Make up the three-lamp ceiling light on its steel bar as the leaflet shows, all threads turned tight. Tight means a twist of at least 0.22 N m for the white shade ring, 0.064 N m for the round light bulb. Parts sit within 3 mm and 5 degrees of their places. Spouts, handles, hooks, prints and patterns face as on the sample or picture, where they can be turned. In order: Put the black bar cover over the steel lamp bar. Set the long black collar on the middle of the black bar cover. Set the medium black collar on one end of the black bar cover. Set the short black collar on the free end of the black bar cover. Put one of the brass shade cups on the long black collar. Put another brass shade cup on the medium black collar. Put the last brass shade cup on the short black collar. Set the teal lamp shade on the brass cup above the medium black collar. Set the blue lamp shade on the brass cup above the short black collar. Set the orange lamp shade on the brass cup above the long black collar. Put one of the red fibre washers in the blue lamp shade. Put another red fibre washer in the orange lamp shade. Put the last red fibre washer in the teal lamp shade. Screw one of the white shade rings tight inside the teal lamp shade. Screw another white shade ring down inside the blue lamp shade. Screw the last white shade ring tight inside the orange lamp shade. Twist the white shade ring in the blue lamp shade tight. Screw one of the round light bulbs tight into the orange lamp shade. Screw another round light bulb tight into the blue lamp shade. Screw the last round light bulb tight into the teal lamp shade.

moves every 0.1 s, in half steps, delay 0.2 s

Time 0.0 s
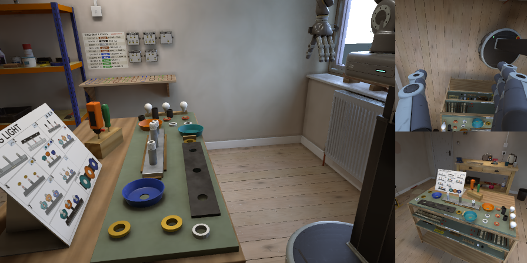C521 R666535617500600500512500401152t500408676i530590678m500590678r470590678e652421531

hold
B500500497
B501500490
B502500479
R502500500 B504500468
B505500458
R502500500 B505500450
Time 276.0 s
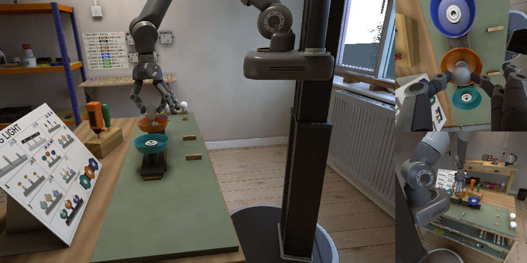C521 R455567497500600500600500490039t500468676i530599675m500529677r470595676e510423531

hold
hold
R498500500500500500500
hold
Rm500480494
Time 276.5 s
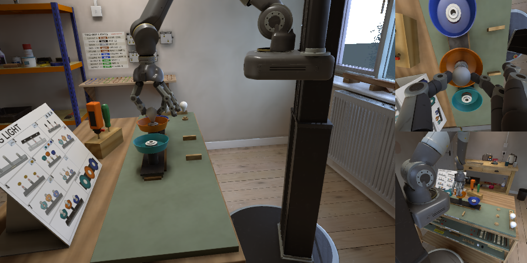C521 R456568497499600500599501490038t500469675i530599675m500530678r470595676e510423530

hold
R500500500
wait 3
R500502500500504500500
R500504500500522498500m500482494
R500506498500544498500t500510498m500482495
R500508498500574500500t500509498m500483495
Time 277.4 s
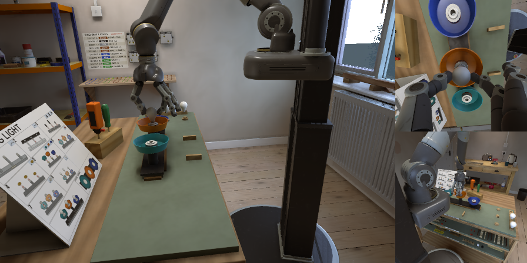C521 R456568497499600500599501489038t500469675i530599675m500530678r470595676e510423530

R500506500500600500500m500484496
R498506500500612498500
R498506500498614498500
R498506500498616500500
R498506500500616500500t500508498
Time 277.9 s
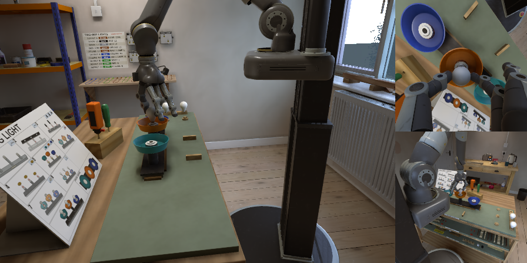C521 R455568497500600500565500424038t500469675i530599675m500530678r470595676e510421523

R498506500500616500500
R498506502500616500500
R498504502500614500500
R498504502500614500500
R498504502498616500500
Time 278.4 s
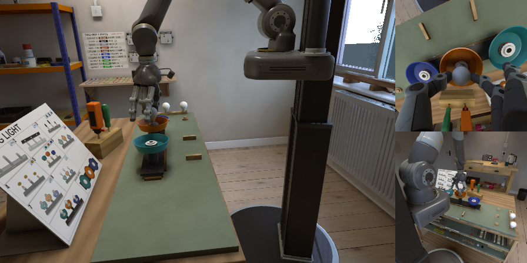C521 R456568497500600500461500408038t500469675i530599675m500530678r470595676e512419512

R501504504498616500500e503502453
R501504504500616500500
R500504502502616500500
R500504502500616500500
R502504502500616500500
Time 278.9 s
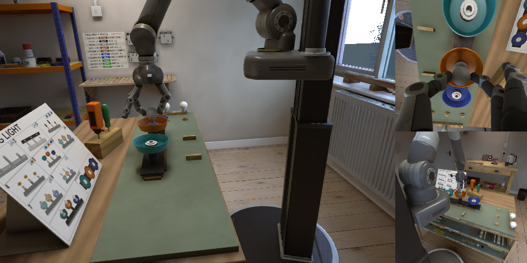C521 R456569497500600500400500504038t500468675i530599675m500530678r470595676e513419497

R502504502500616500500
R502504502500616500500
R502504502502616500500
R502504502502616500500
R502504500500616500500
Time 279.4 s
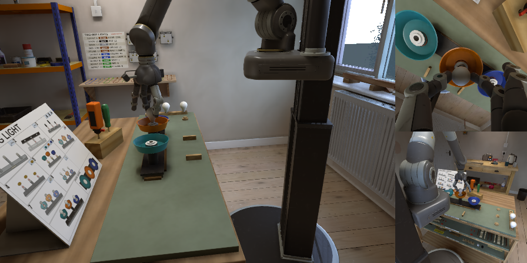C521 R456569497500600499449501586038t500468675i530599675m500530678r470595676e515421488

R502504500500616500500
R502504500502616500500
R502504498502616500500
R500504498500616500500
R500504500500616500500
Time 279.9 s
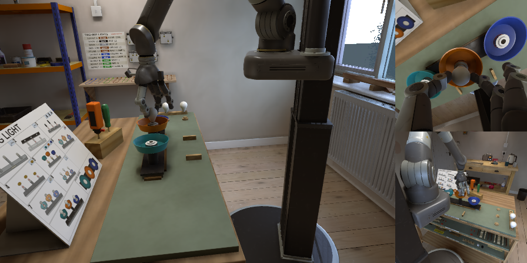C521 R456569497500600500555500584038t500468675i530599675m500529678r470595676e517426473

R500504498500614500500
R500504498500614500500
R498504498500602498500
R498504500500582498500
R498504500500548500500
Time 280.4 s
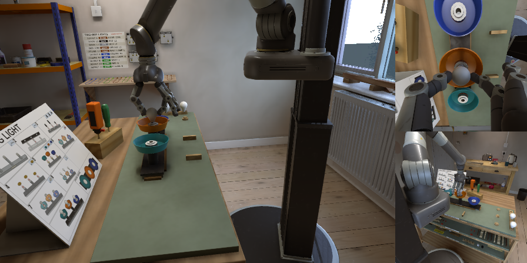C521 R456569497499600500599501489038t500468675i530599675m500530678r470595676e519435458

R498504498500518500500
hold
hold
R500500500
hold
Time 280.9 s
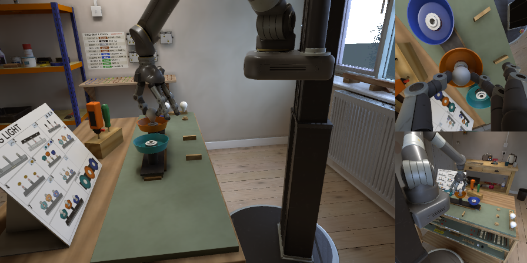C521 R456569497500600500587500451038t500468675i530599675m500530678r470595676e520440453

hold
hold
R498502500500498500500t500508499m500486496
R498504500500496500500t500503499m500493498
R500506500500494500500t500499500m500501500
R502508500500488500500t500498500m500501500
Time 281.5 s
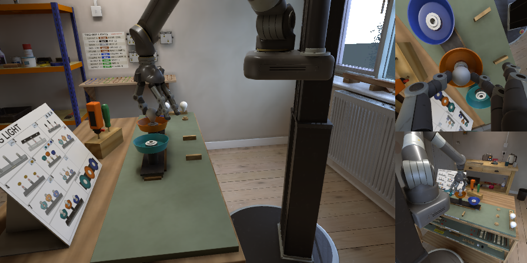C521 R456569497500600500588500452038t500468675i530599675m500530678r470595676e520439453

R502508500500466500500t500497500m500502500
R502504502500440500500t500496500m500503500
R502500502500414500500
R500498502500396500500
R500498500500390500500i500511493m500502500r500514493
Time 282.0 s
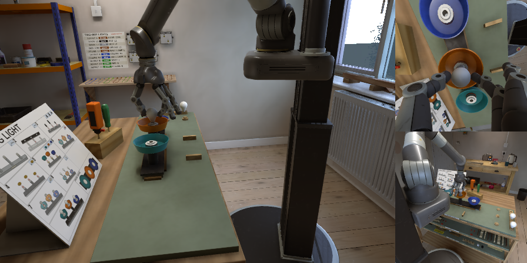C521 R456570497500600500599500486046t500464675i530599675m500533678r470595676e519437456

R500500500500390500500i500514491m500501500r500517491
R500500502500390500500i500515490r500517490
R498498502500390500500i500515489r500516489
R498500500500390498500i500512491r500513490
R500500500500390500500r500509492
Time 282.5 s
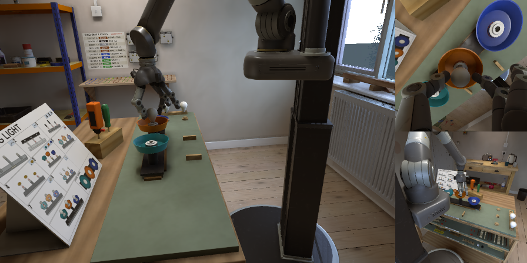C521 R456570497500600500560500580049t500463675i530614666m500535678r470612667e517427471

R500500500500388500500i500503497
R500498500500390500500
R498498500500390500500i500503497r500502499
R500500500500390498500
R500500500500390498500
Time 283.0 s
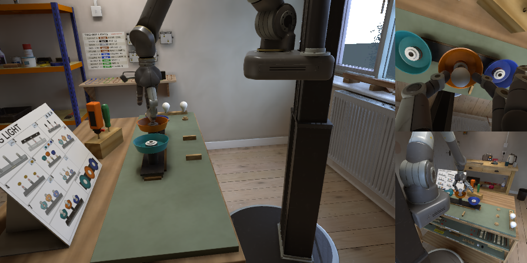C521 R455570497500600500458499591049t500463675i530621660m500535678r470624657e514422485

R500500500498390500500
R500500500498390500500
R500500500500390500500
R500500500500390500500
R500500500500390500500
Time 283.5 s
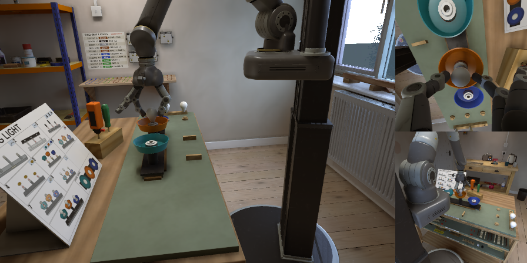C521 R455570497500600500400500506049t500463675i530622659m500535678r470625657e512420498

R500500500500390500500
R502500500500390498500
R502500500500390498500
R500500500500390500500
R500500500500390500500
